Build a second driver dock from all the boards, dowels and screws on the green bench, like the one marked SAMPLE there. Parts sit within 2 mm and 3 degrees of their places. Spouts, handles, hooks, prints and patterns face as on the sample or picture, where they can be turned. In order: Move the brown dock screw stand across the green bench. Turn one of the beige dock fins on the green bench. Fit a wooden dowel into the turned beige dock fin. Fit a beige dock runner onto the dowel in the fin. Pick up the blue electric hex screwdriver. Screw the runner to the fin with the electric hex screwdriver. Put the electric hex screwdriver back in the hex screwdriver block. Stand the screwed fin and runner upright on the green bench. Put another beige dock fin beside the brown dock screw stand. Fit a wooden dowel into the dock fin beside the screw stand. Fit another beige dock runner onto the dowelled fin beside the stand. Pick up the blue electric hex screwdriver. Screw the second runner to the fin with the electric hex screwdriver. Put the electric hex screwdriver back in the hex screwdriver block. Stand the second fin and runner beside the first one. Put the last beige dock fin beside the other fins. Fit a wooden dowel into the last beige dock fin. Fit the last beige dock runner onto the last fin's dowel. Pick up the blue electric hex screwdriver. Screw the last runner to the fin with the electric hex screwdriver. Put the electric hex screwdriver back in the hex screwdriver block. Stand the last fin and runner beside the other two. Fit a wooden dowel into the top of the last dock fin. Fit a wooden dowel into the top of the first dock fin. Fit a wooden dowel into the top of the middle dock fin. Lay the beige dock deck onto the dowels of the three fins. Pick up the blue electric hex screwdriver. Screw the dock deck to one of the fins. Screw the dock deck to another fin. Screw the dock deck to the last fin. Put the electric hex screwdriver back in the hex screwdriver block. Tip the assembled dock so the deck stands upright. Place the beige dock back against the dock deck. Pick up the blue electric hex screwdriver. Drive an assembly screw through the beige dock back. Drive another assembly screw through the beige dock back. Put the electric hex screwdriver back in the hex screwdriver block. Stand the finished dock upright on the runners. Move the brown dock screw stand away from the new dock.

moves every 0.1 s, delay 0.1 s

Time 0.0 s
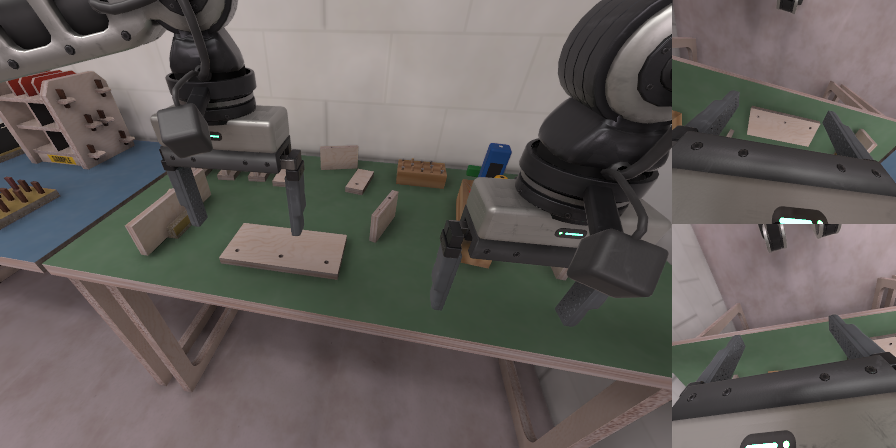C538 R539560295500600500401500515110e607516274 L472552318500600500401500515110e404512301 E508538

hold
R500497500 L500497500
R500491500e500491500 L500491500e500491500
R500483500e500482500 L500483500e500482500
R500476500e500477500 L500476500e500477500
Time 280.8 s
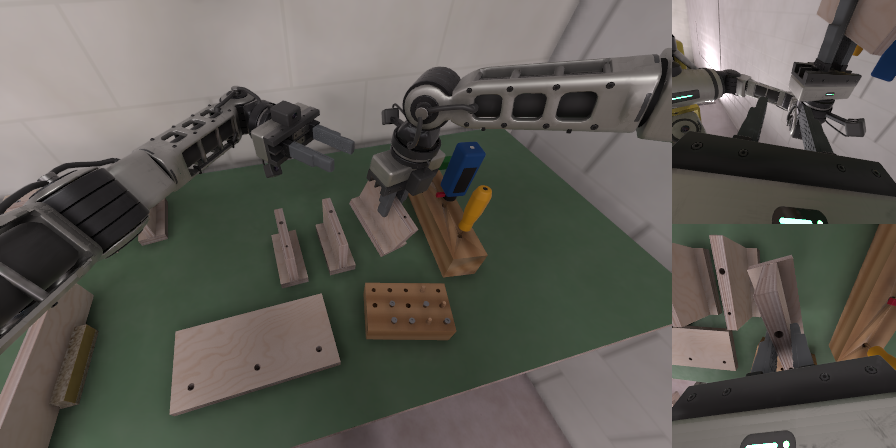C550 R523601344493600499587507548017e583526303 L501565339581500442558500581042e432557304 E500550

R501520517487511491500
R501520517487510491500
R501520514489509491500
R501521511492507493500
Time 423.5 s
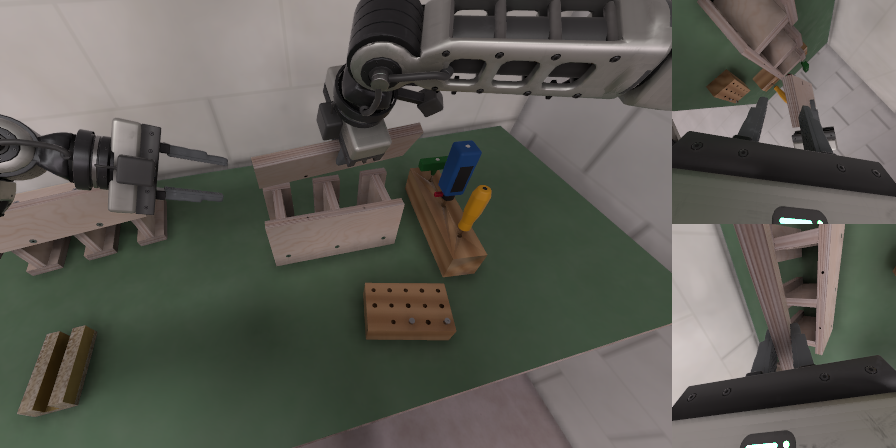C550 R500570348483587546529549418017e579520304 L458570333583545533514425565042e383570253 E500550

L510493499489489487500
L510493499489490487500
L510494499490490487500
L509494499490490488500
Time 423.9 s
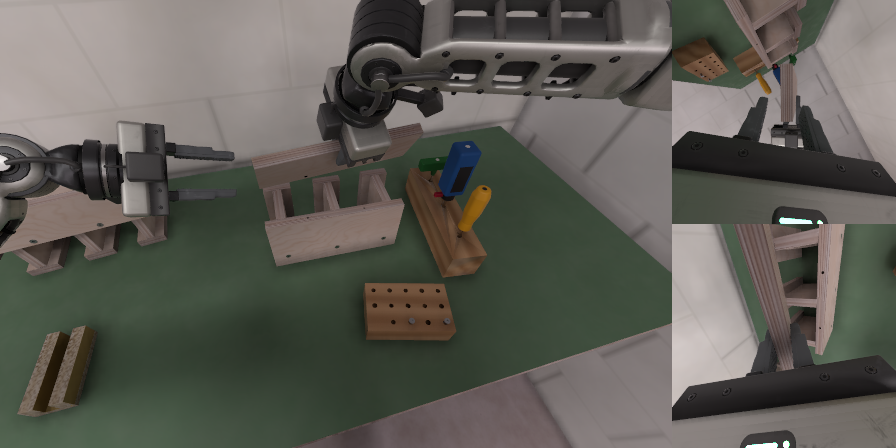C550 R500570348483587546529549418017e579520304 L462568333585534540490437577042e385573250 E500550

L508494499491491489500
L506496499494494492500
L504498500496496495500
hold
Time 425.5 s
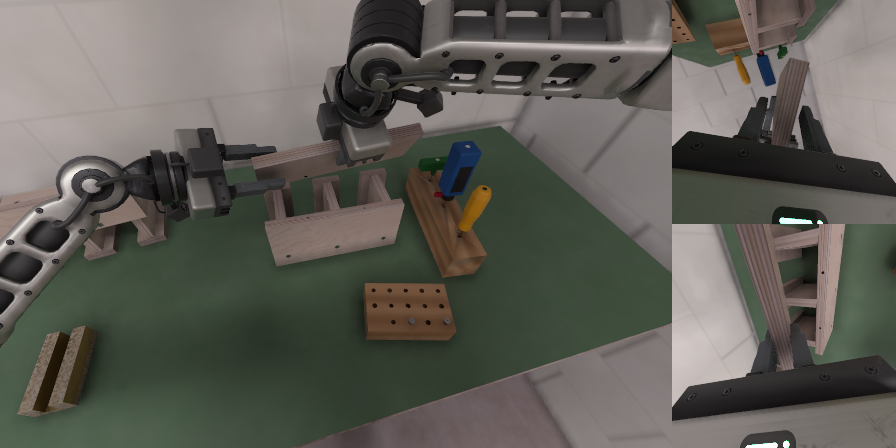C550 R500570348483587546529549418017e579520304 L477570339585527546471451582042e393580257 E500550

hold
hold
L500500500500500500460
L500500500500500500460
L500500500500500500473
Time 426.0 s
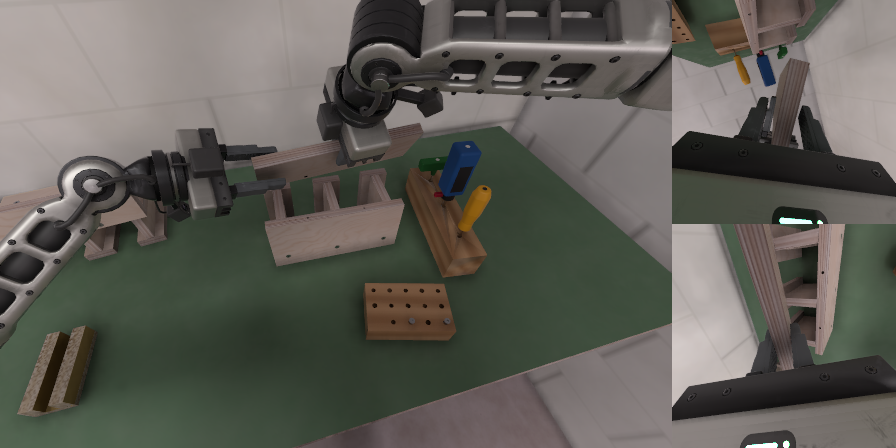C550 R500570348483587546530549418017e579520304 L477570339585527546471451582017e393580257 E500550

hold
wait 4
R500500500500500500524
hold
hold
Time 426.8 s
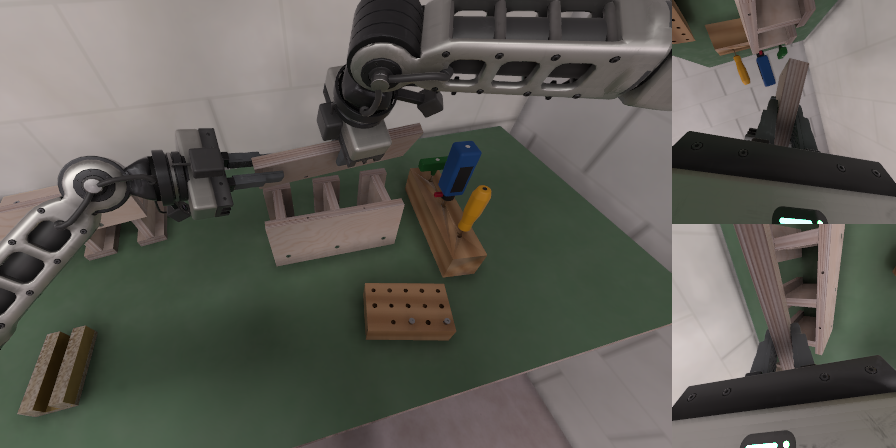C550 R500570348483587546530549418042e579520304 L477571339584528546471451582018e393579257 E500550

hold
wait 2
R500498499
R501494497
R502487493 L499498499
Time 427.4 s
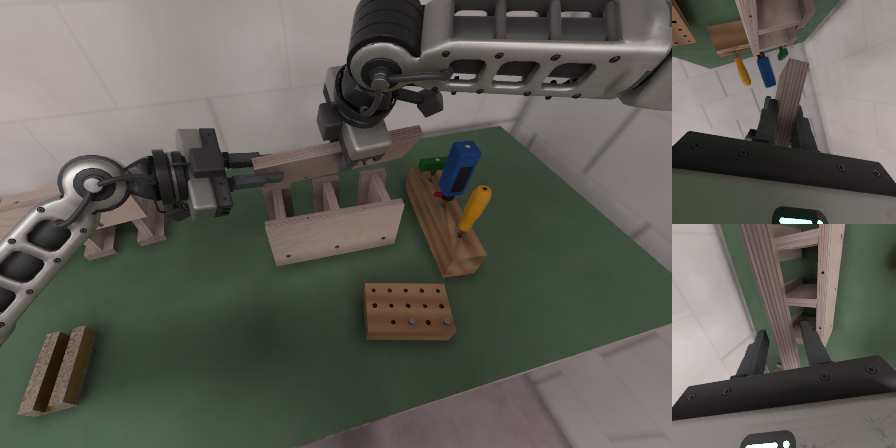C550 R500570348483587546530549418041e579520304 L477570339584528546471451582018e393579257 E500550

R504480489e505486496 L498498498
R505475486 L497499497502500499500
R506473486 L496501496505500500500
R504477488 L497505495508501502500
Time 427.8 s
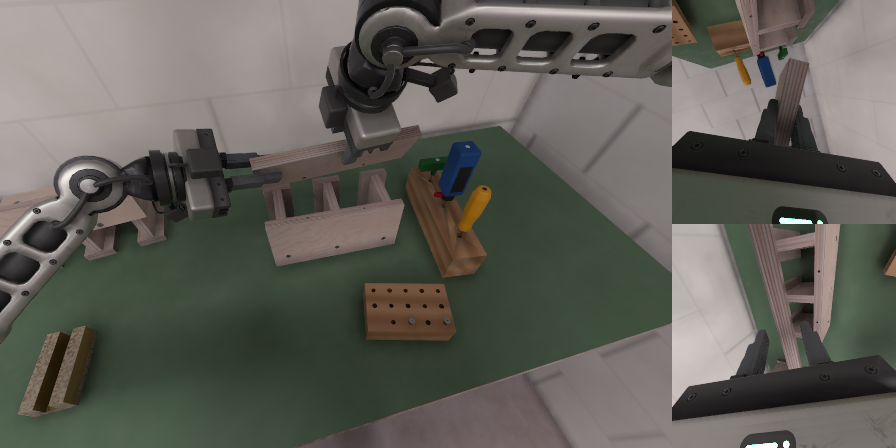C550 R502561343483587546529549418041e582514302 L476570339584527547471449581018e392579255 E500550

R503484491 L498509495513501503500
R502492495 L500513494516502503500
L501515494518502504500
L502516494519502505500
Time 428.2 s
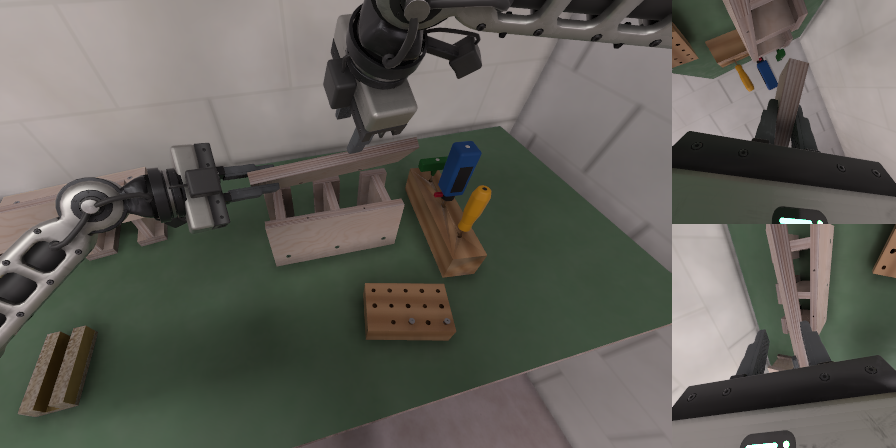C550 R503555340483587546529549418041e583512301 L475575336584522549476433571018e392582249 E500550

L502515494519502505500
L502515493519502505500
L502515493520502505500
L502516493520502505500
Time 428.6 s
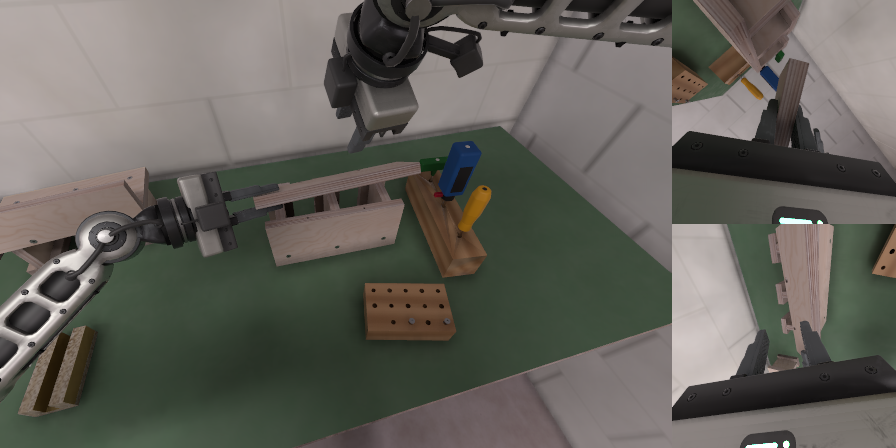C550 R503555340483587546530549418041e583512301 L476582333584515552485415550018e396586242 E500550

L502516494519502505500
L502515493519502505500
L502515493520502505500
L502515493519501504500
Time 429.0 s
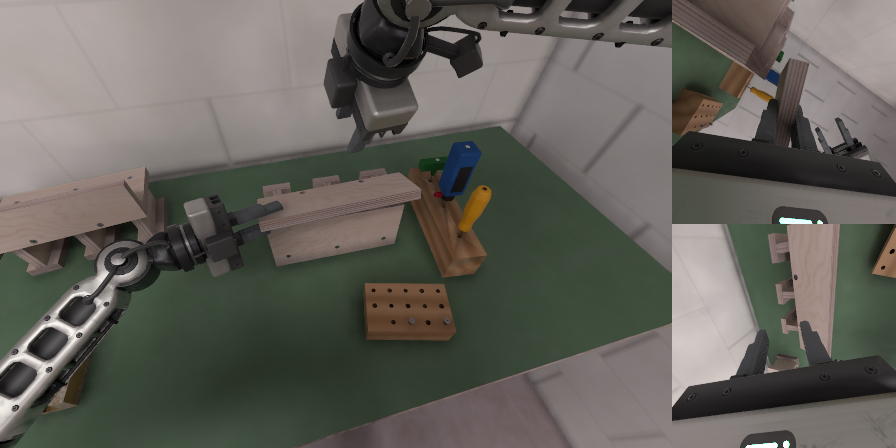C550 R503555340483587546530549418041e583512301 L476589331585508552493403525018e403592235 E500550

L502514494517501504500
L502510495514501503500
L502506497509501502500
L501503498505501501500
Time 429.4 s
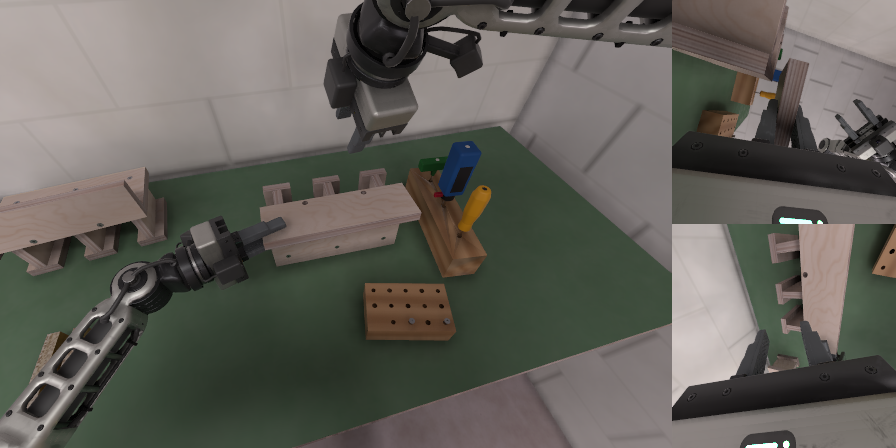C550 R503555340483587546530549418041e583512301 L477594328585501552500400503018e410595230 E500550

hold
L500499500501500499500
hold
hold
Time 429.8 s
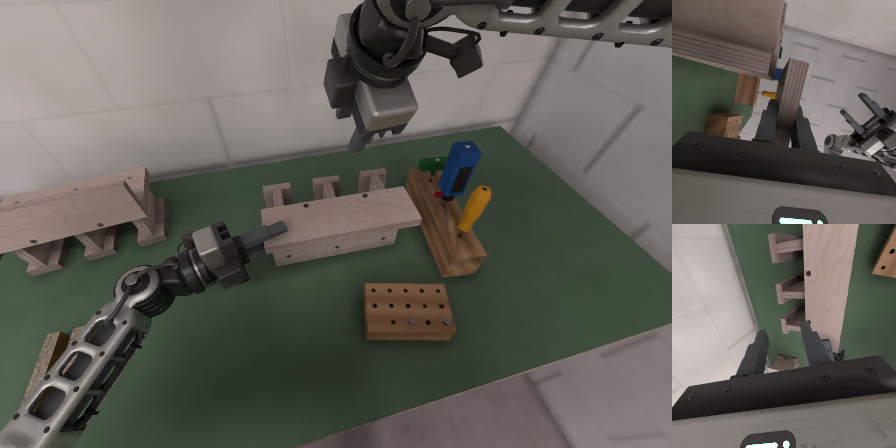C550 R503555340483587546530549418041e583512301 L477595328586501552501400500018e410595230 E500550

L500502500
L500506500501501498500
L500508500
L500507500
L500505500
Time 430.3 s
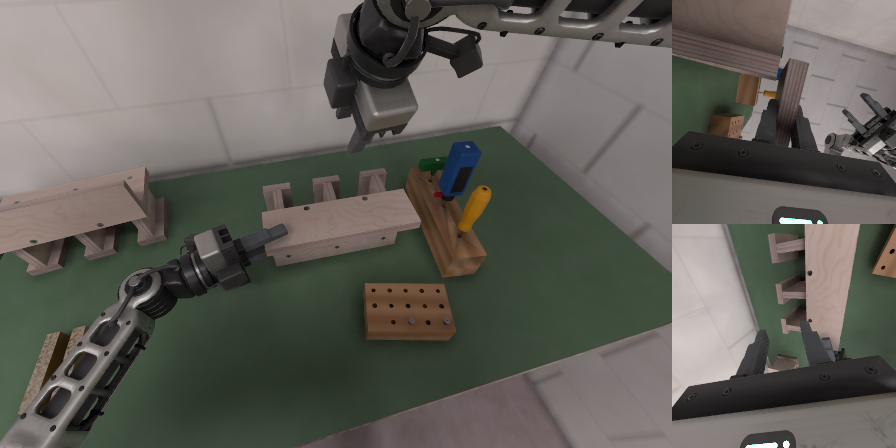C550 R503555340483587546530549418041e583512301 L477598328586500551500400500018e412596230 E500550

L500504500
hold
hold
hold
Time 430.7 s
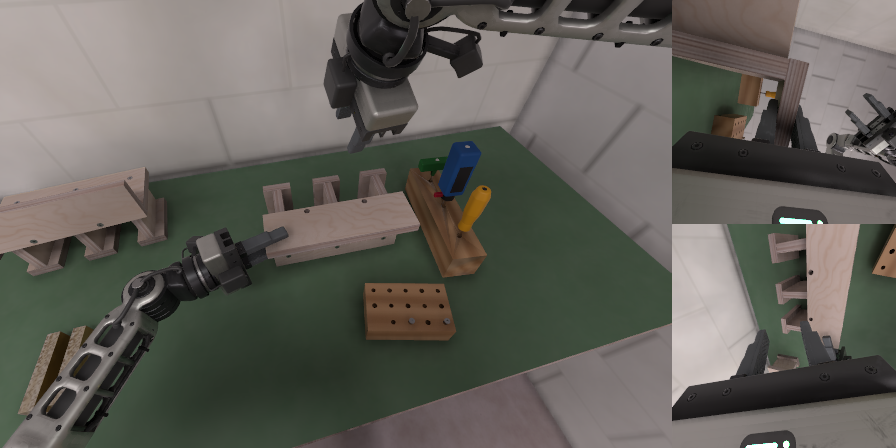C550 R503555340483587546530549418041e583512301 L477599328586500551500400499018e413597230 E500550

R502501501500499499522
R506502503499496498500
R512504505498492497500
R516506507497488496500
R521508509497485495500
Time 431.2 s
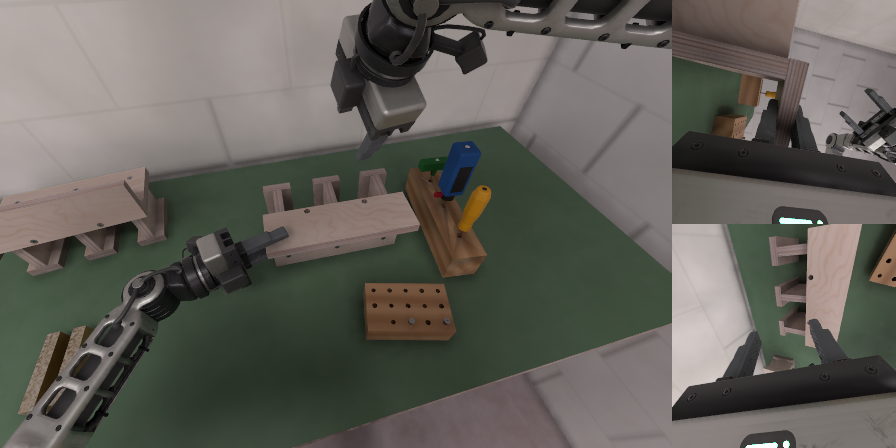C550 R506556341482588543538547420063e587513300 L477599328586500551500400499018e413597230 E500550

R524509510496483494500
R526509511496482494500
R526509511496482493500
R526509510496482493500
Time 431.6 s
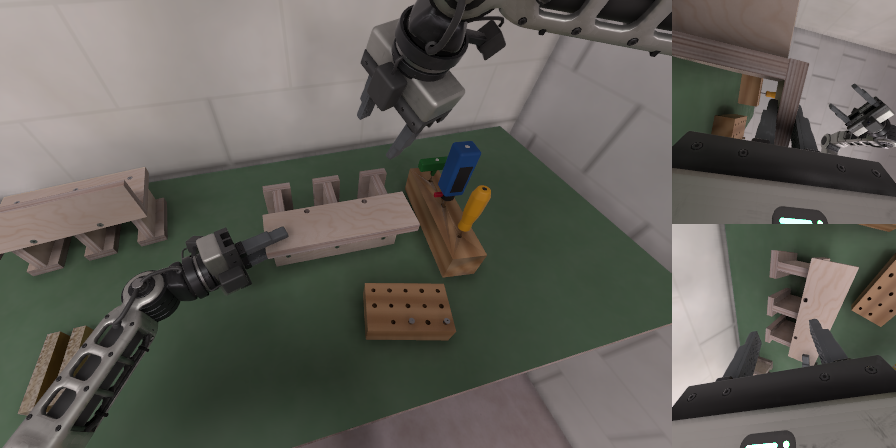C550 R517560346480592533560538430063e593517297 L477599328586500551500400499018e413597230 E500550

R525509510496482493500
R526509510497482494500
R526509511497482494500
R527509511496482493500
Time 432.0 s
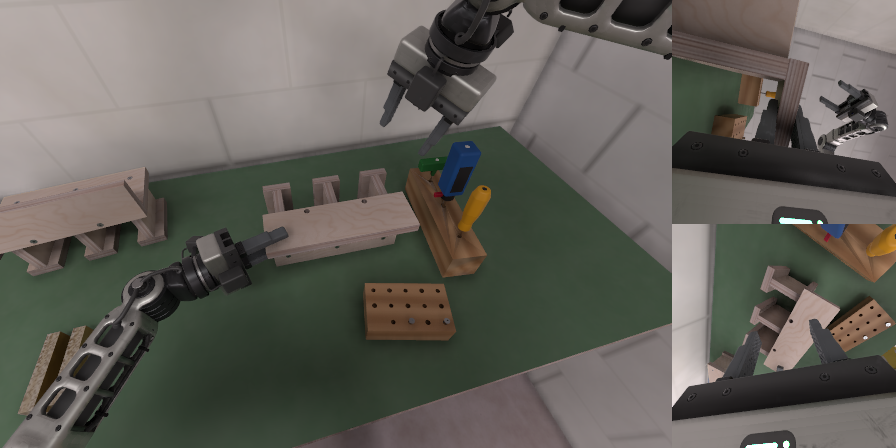C550 R528564350482596523580528447063e596520295 L477599328586500551500400499018e413597230 E500550

R526509511496482493500
R526509510496482493500
R527509510496482493500
R527509511497482493500
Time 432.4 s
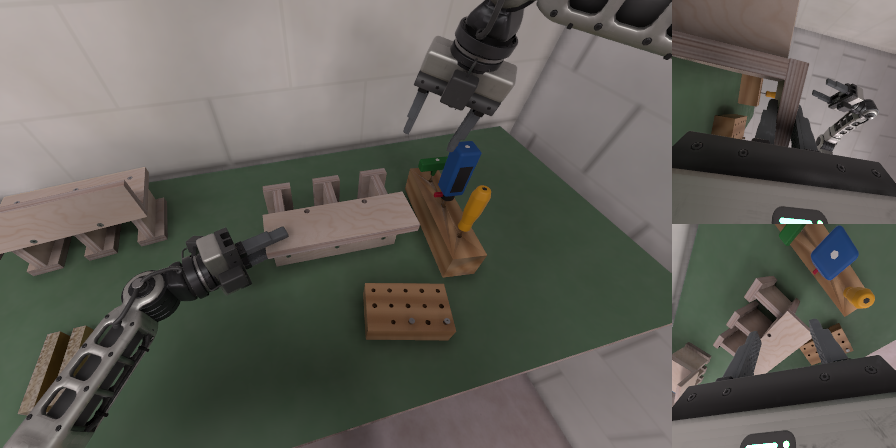C550 R539568354486598513593517468063e596521296 L477599328586500551500400499018e413597230 E500550

R526508511497482494500
R526508511496482494500
R526508511496482493500
R524508510497483494500
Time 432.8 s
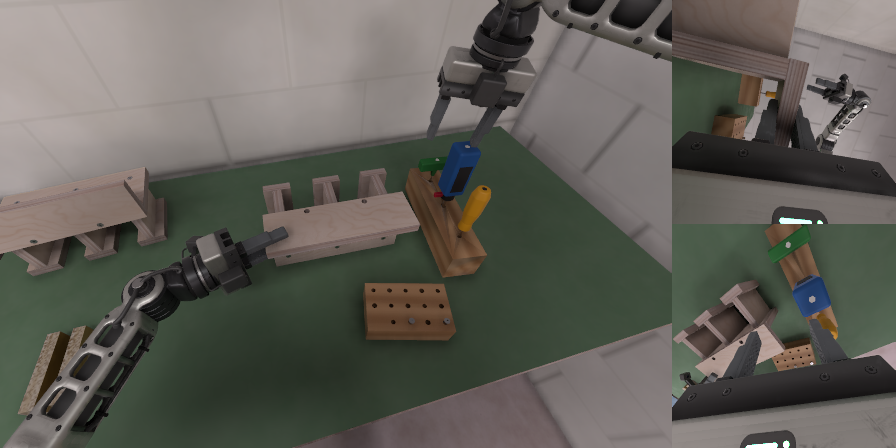C550 R550571359493600504600508494063e594522297 L477599328586500551500400499018e413597230 E500550

R521507508497486495500
R515505506498490496500
R509503504499494497500
R504501502
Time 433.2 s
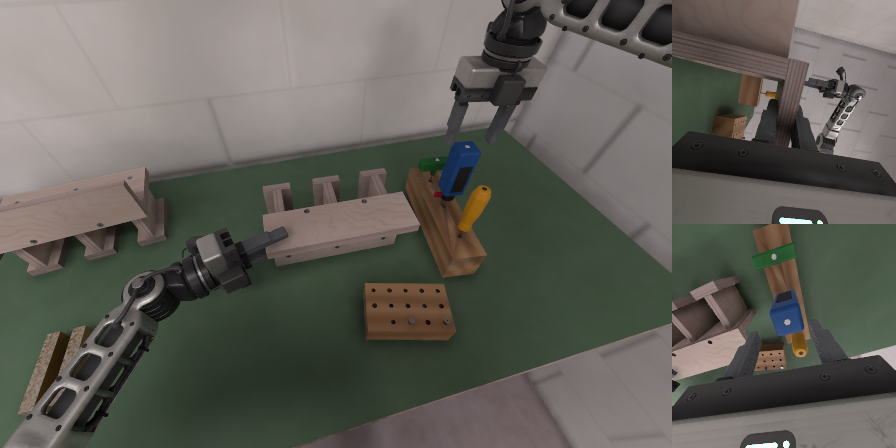C550 R558574362499600500599501512063e592523298 L477599328586500551500400499018e413597230 E500550

hold
R500500500
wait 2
R500503501500499500500
R500509502500498500500
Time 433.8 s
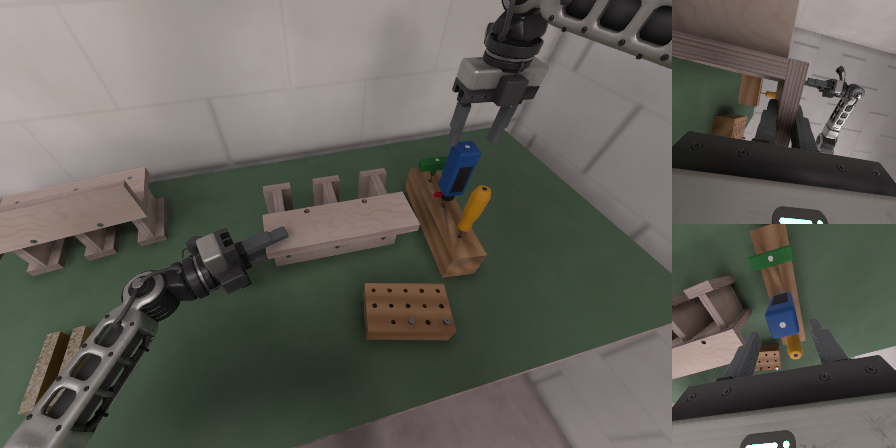C550 R559574362500600500599500513063e592523298 L477599328586500551500400499018e413597230 E500550

R499519503500498500500
R499528503499498500500
R500536502
R500539501500499500500
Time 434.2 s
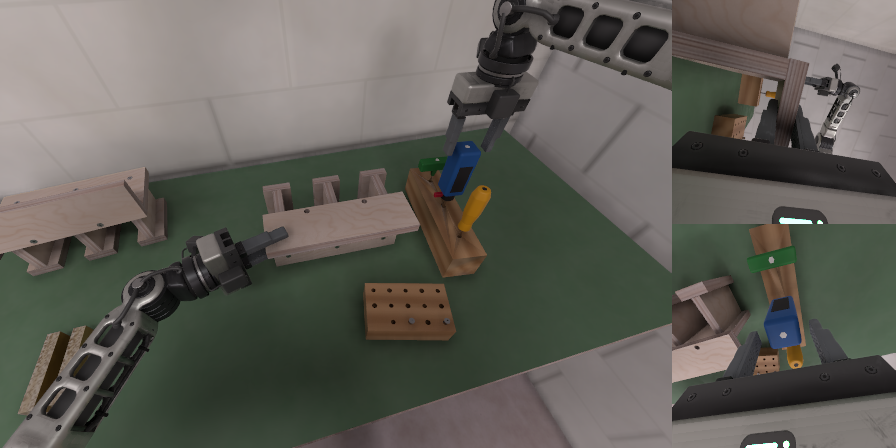C550 R559583363500600499599500516063e591528299 L477599328586500551500400499018e413597230 E500550

R500535500
R500527500
R500517501
R500509500
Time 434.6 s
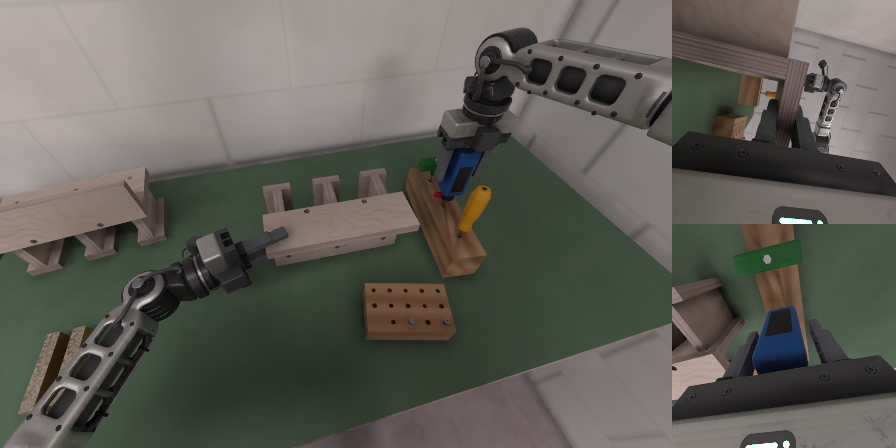C550 R559597363500600499599500517063e591533300 L477599328586500551500400499018e413597230 E500550

hold
R500501500
hold
hold
R500500500500500500460
